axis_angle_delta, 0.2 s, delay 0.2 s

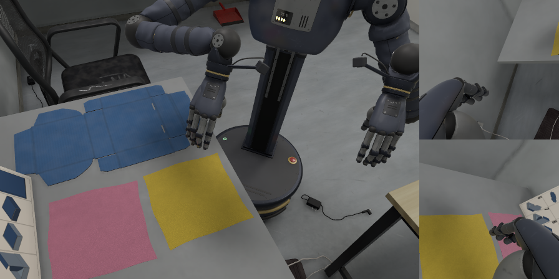R 511 -107 1004, 0 0 -100, 100 0 0, 96, tips 15 -12 123, 21 106 124, 4 106 125, -13 107 122, -28 104 102. L 412 277 1020, 0 0 -100, -100 0 0, 96, tips 15 12 123, 21 -106 124, 4 -106 125, -13 -107 122, -28 -104 102. Base. Camera 1046 48 1633, -61 -18 -77, -35 94 6

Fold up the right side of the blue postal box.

right position: 0.0 -0.1 0.0; rotation: 0.86 -0.51 -0.03 0.1
left position: 0.0 -0.1 0.0; rotation: 0.89 -0.40 0.22 0.1
base: 1.1 -0.1 -12.5
